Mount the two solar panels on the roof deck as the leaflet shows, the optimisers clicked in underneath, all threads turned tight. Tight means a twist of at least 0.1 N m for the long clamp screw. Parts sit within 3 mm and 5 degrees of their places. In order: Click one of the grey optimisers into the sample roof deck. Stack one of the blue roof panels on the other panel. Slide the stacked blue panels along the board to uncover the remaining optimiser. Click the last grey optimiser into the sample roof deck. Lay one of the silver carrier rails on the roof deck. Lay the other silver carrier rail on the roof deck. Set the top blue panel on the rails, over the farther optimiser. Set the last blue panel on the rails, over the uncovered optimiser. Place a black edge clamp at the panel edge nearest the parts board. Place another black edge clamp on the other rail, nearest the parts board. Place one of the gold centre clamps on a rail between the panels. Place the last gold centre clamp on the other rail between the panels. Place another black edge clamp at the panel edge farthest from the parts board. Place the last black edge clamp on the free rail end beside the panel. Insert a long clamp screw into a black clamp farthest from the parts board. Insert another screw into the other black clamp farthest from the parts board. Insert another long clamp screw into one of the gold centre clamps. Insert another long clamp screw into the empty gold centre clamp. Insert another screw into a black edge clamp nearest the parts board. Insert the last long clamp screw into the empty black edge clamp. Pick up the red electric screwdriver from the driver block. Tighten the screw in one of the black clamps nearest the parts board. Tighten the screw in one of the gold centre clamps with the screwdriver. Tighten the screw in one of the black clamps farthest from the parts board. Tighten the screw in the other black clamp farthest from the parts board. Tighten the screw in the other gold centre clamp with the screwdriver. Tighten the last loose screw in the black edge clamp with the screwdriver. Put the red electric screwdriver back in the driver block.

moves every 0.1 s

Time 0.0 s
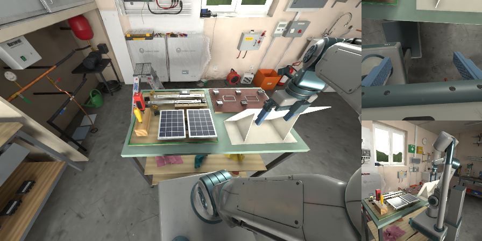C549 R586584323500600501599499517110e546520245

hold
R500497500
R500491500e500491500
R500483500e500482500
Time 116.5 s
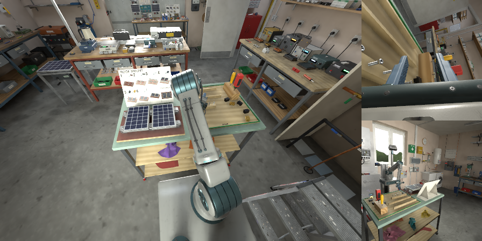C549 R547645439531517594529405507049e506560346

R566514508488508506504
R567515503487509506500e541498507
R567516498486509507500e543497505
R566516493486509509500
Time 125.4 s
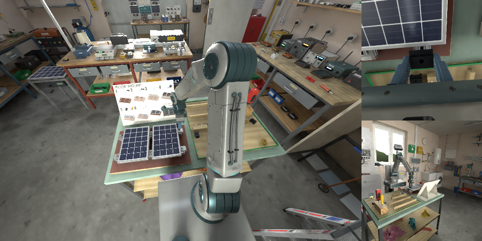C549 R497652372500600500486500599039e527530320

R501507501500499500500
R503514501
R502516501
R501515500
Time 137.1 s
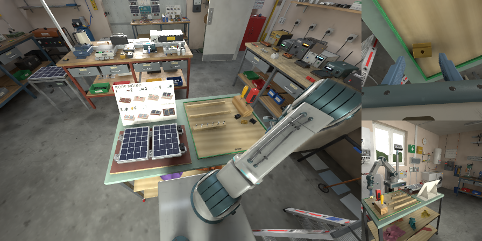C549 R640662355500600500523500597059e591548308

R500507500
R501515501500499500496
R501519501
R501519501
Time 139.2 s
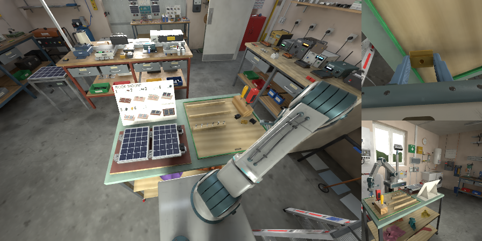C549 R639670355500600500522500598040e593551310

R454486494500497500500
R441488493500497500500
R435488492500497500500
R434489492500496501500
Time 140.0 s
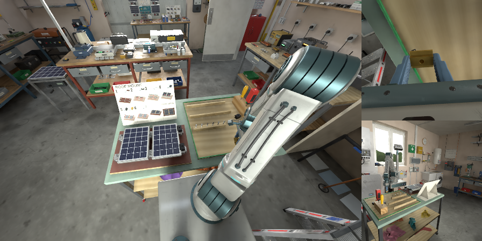C549 R584659348501600500511500599040e564528305

R434490491500496500500
R434490492500497501500
R434489492500497501500
R435489492500496500500
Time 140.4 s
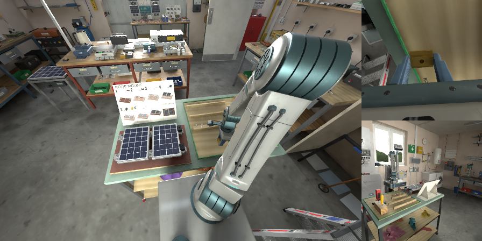C549 R556655344501600500506500600040e548522299

R434490492500496500500
R434490492499496501500
R434490493499496501500
R434489493500496501500
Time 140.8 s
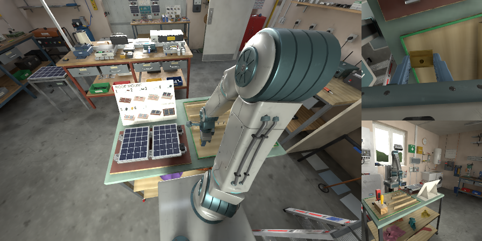C549 R528651340501600500500500600040e536518293

R434489492500496501500
R434489493500497501500
R434490493500497500500
R433490494500496500500
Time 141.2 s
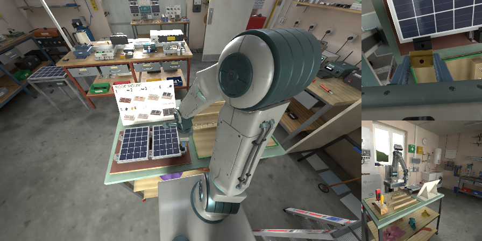C549 R503647337501600500496500600040e528518290

R432490494500496501500
R433490493499496501500
R434490493499496501500
R436492493500497501500
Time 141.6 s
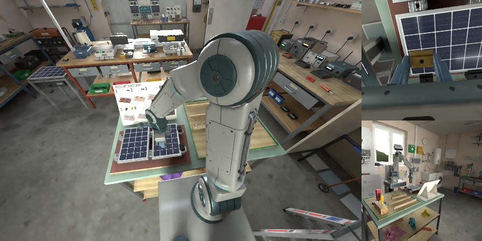C549 R472642333500600500489500599040e521519295

R441496494500497500500
R456506495500497500500
R472517497
R487522499
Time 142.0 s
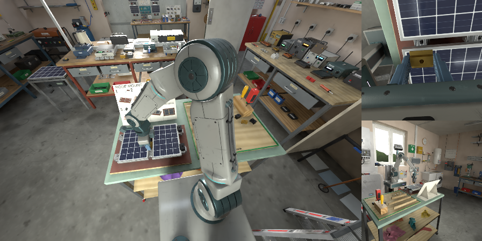C549 R455646331501600500486501599040e512524304

R495520500
R500512500
R501504500
R500500500
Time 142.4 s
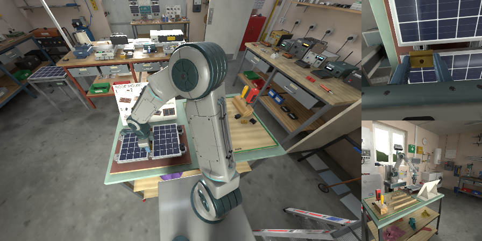C549 R454650331500600500486500599040e508526308

R500500500
R500501500
R500507500
R500513499
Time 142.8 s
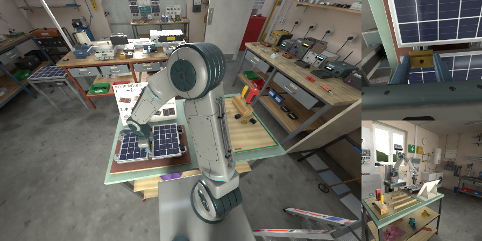C549 R454652331500600500486500599040e508527309

R500516500
R500515500
R500511499
R500508500
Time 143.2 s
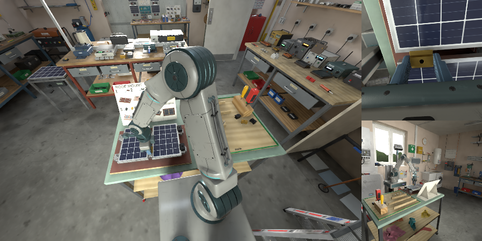C549 R454658331500600500486500599040e505529312

R500506500
R500505500
hold
hold
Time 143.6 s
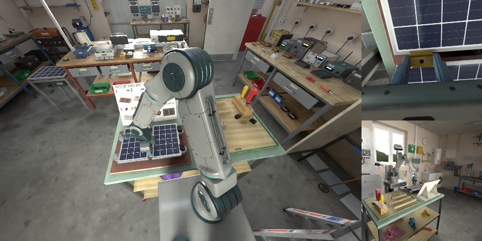C549 R454660331500600500486500599040e503530313

hold
R501500500500500500514
hold
hold
hold
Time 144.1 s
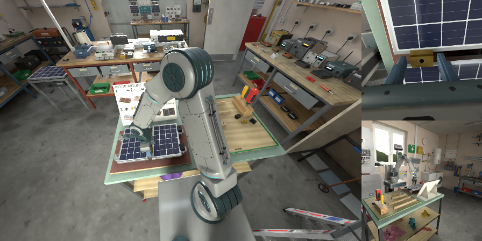C549 R454660331500600500486500599054e503530313

R500494500
R501484501
R509478504500503500500
R521478508500507500500
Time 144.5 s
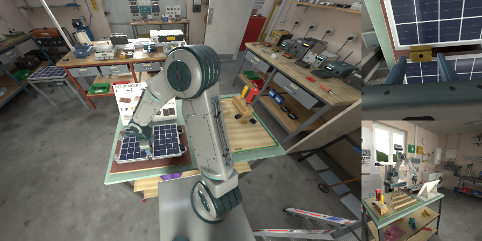C549 R456654332500600500488500599054e507528310

R536486514500511500500
R550495520500516500500
R559502524500519500500
R562505525500520500500
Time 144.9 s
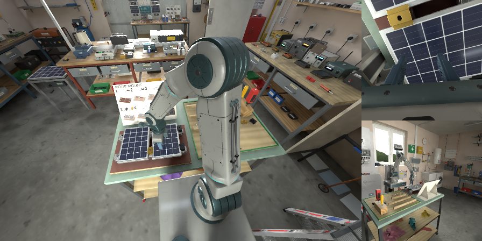C549 R475651340500600500509500600054e518523306

R562505524500520500500
R562504524500520500500
R562504525500520499500
R562505525500520499500
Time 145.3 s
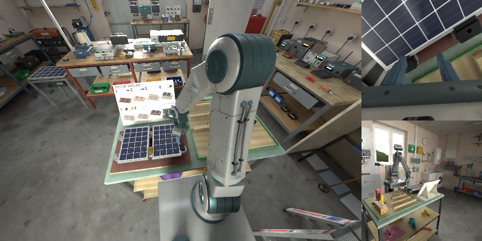C549 R501653350500600500538500592054e527523306

R562505525500520500500
R562504525500520500500
R562504525500520499503
R561505525501520499500
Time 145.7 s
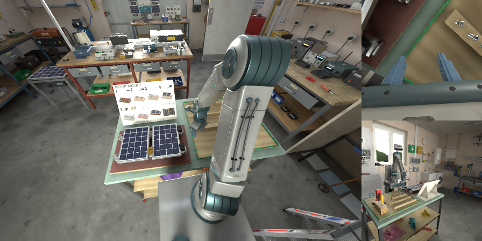C549 R525655360499600499561501579056e537525311

R561505525501520499500
R562504525500520500500
R562504525500520500500
R562505525500520499500
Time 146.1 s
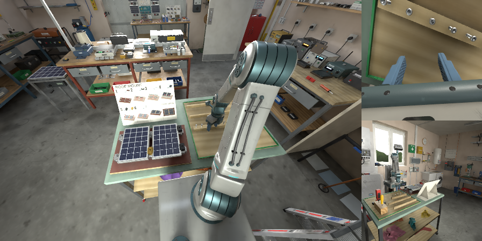C549 R555657372499600500584501555057e547530317

R562505525500520499500
R561505525500520500500
R561505525500519500500
R562504525500519499500
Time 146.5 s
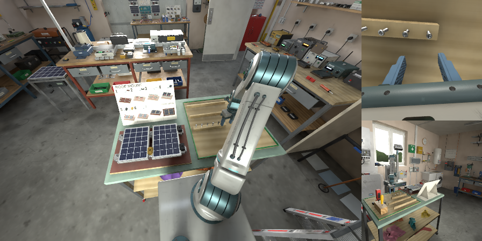C549 R581659383499600499596501528057e558538325

R562504525501520499500
R561505526501520499500
R559505524500519499500
R554504522500518500500
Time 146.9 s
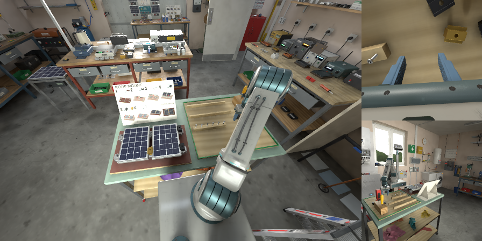C549 R607661393500600499600500499057e569551333

R544503518501514500503
R533502513501510499500
R519501508500506499500
R507500504
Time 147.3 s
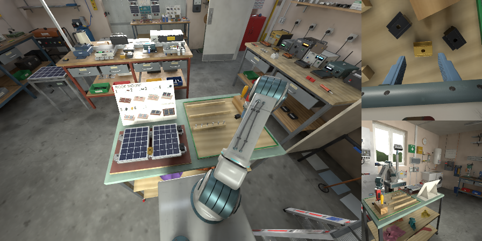C549 R622662399500600500599500483057e576561337

R501500501
R500500500
hold
hold
hold
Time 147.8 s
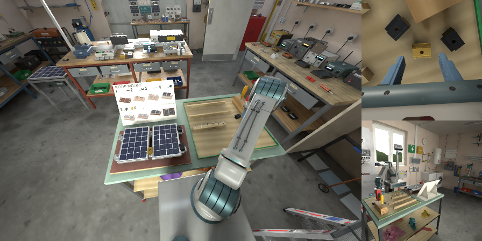C549 R622662399500600500599500483060e576562337

R500507500
R500515500500501500496
R500519499
R500518499500500500495
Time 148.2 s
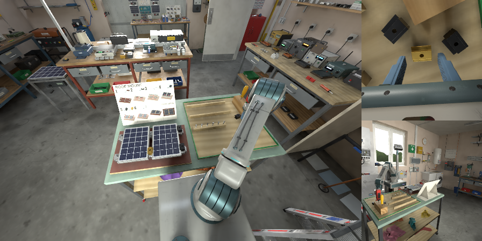C549 R622667399500600500598500482056e577564338

R499516499
R500513500
R500508500
R500504500
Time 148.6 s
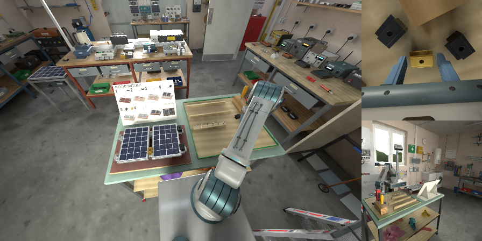C549 R622673399500600500598500482053e578567340

hold
hold
R500500500500500500460
R500500500500500500460
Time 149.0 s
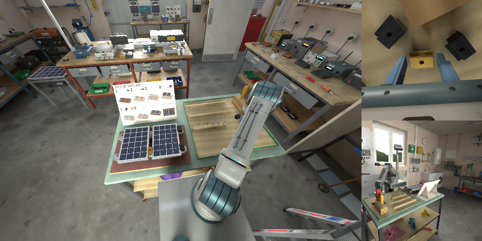C549 R622673399500600500598500482045e578567340

R500500500500500500460
R500500500500500500490
R500500500500500500490
R500500500500500500490
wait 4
R499488500
R497476500501499500500
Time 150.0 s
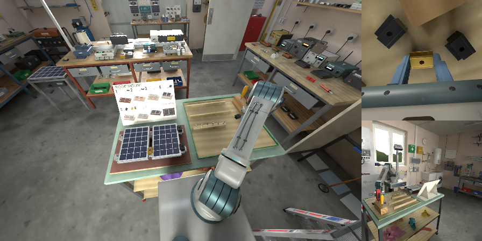C549 R622672399500600500598500482039e578566339

R492468498501497500500
R485468496500495500500
R471471495499492500500
R458477492499487500500
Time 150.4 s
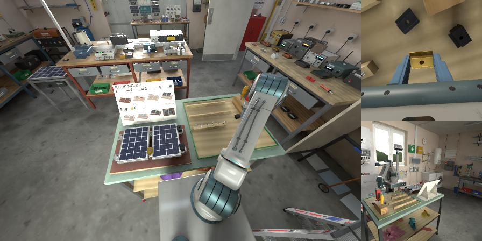C549 R618660398500600500599500488039e572556335

R445484490500483500500
R438490488500481500500
R434493487500479501500
R433493487499479501500
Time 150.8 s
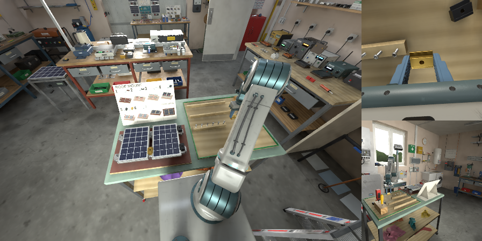C549 R590654393500600500599500517039e561542329

R433493487499479500500
R434493487500479500500
R434493487500480501500
R434493487500480501500
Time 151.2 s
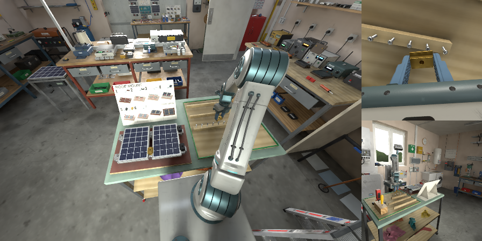C549 R562651388500600500589500546039e549534323

R434493488500479500500
R434493488500479500500
R434493487499479500500
R434493487499479501500
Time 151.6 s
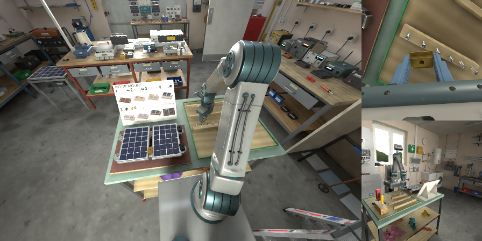C549 R533648382500600500570500571039e538529318

R434493488500480501500
R434493488500480500500
R434493487500479500500
R434493488500479500500
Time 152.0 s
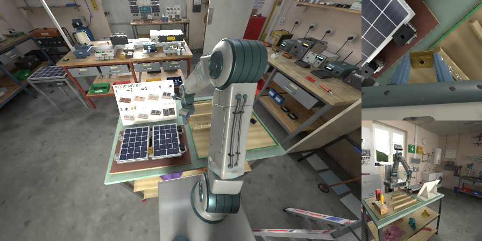C549 R505645376501600500545500589039e529527316

R434493488500480501500
R434493488499479501500
R434493488500479500500
R435494487500480500500
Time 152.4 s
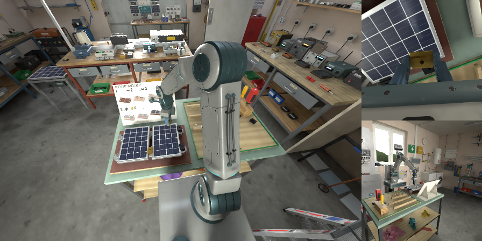C549 R476642371500600500516500599039e519529317

R436495488500480500500
R441499489500481501500
R456509492500486501500
R473518495500492500500
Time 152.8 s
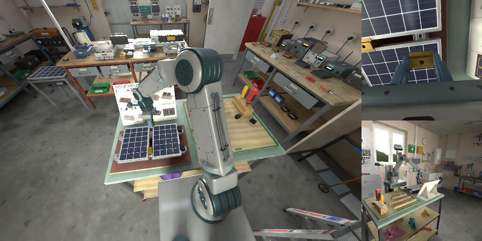C549 R452642366500600500490500599039e509534321

R488522498500496500500
R496521499
R499513499
R500504500
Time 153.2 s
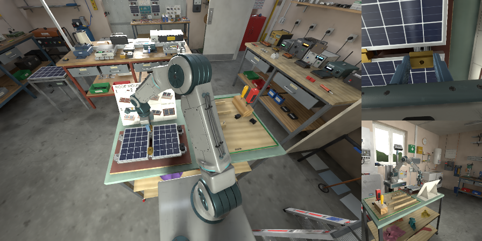C549 R449650365500600500486500599039e505538325

hold
hold
hold
R501508500
R502516501
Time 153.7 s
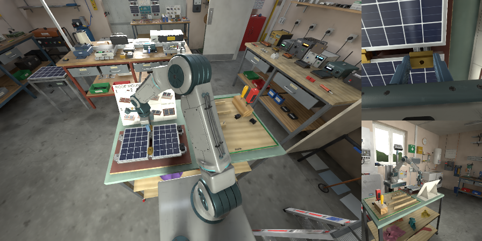C549 R449651366500600500486500599039e505538326

R501518501
R500514500
R500511499
R500508500
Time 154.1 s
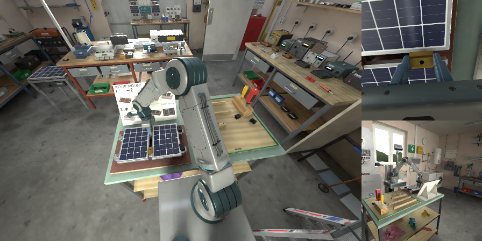C549 R449658366500600500486500599039e503541328

R500506500
R501505500
hold
hold
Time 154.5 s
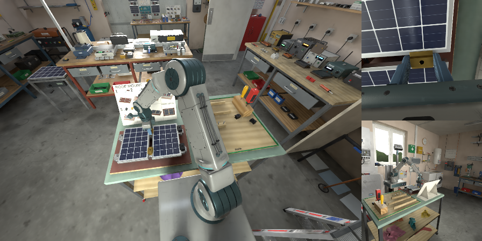C549 R449660366500600500486500599039e503542329

R500501500500500500514
hold
hold
hold
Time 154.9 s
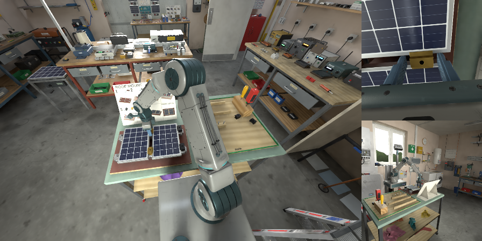C549 R449660366500600500486500599053e503542329

R500498500
R502489500
R505480501500502500500
R516477503500507500500
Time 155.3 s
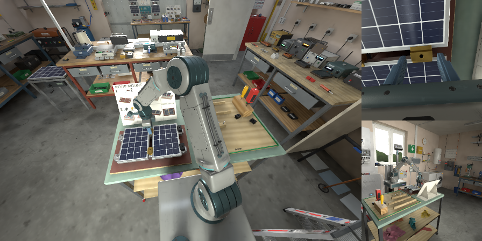C549 R451655366500600500488500599053e504540327

R530480505500513500500
R548489509500520500500
R561498511500525500500
R567502512500527500500
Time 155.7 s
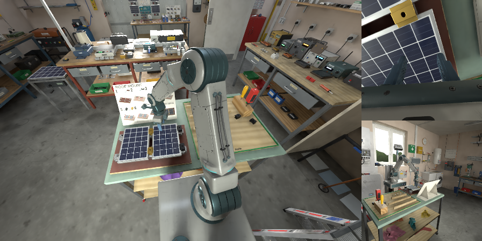C549 R468651370500600500514500599053e514533322

R567503512500528500500
R567503511500528500500
R567503512500528500500
R567503512500528500500
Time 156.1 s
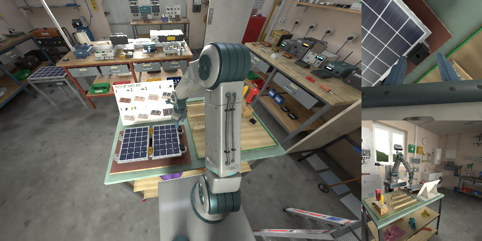C549 R497652375499600500553500585053e524530320

R566503512500528499500e525499501
R566503512500528499500e525501503
R567503512500528500503e523503504
R567503512500528500500
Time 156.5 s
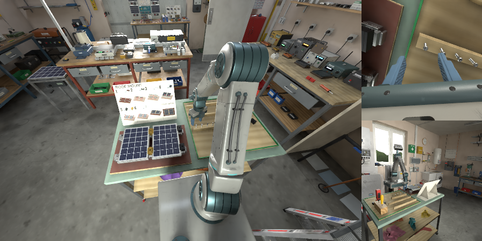C549 R529654381499600500586500552056e535530321

R566502512500527500500
R566503512500528499500
R567503512500528499500
R566503512500528500500
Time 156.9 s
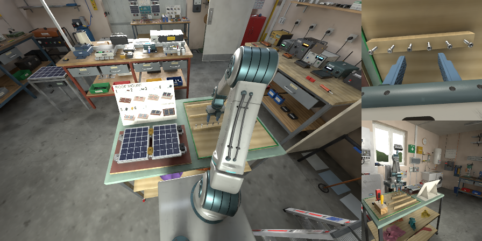C549 R558655386500600500599500513056e544534324

R567503512500527500500
R567503512500527499500
R566503513500528499500
R566503513500528500500
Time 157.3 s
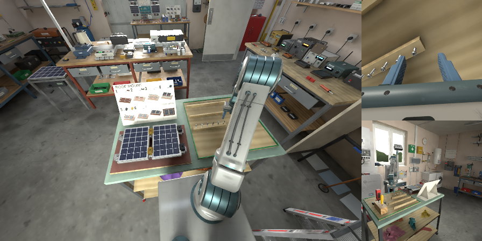C549 R583656391500600500597500477056e555541330

R567503512500528500500
R567503512500528499500
R566503512500528499500
R566503513500527499500
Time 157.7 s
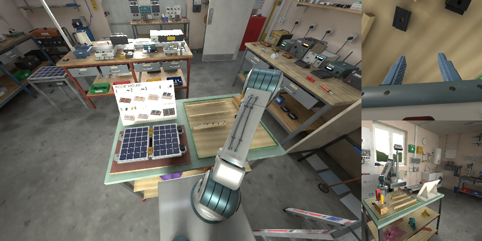C549 R615657396500600499576500435056e567553336

R566504512501527499503
R560505511501525499500
R550507509501521500500
R531511506500513500500
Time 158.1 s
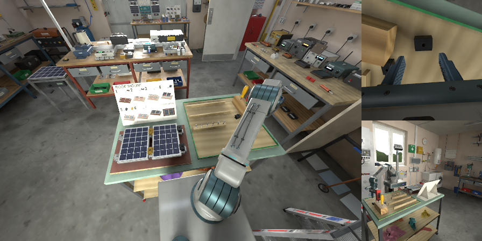C549 R637660400499600500552500415059e580571341

R514515503500506499500
R503510502
hold
hold
hold
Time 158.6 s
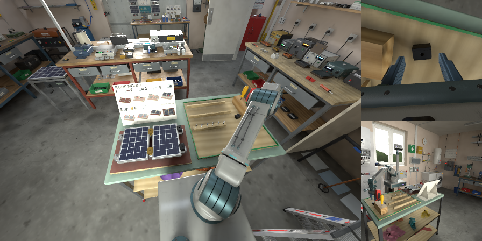C549 R640664401500600500548500412059e582576342

R500507500
R500515500500499500496
R500519499
R500519500
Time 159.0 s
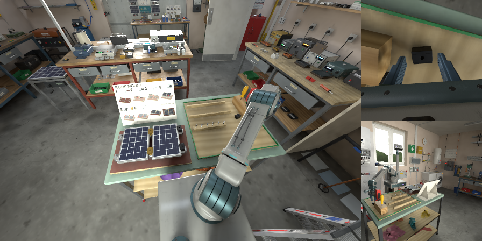C549 R640669401500600500548500412055e583578343

R500516500
R500513500
R500507500
R500503500500500500497
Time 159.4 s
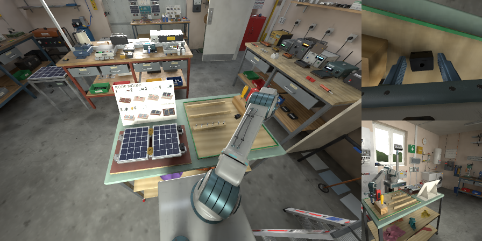C549 R640674401500600500548500412055e583582343

hold
R499500500500500500460
R499500500501500500460
R500500500501500500490
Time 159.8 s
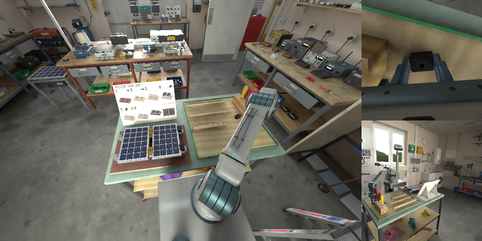C549 R640675401500600500548500413039e583581343

R500500500500500500490
R500500500499500500490
hold
hold
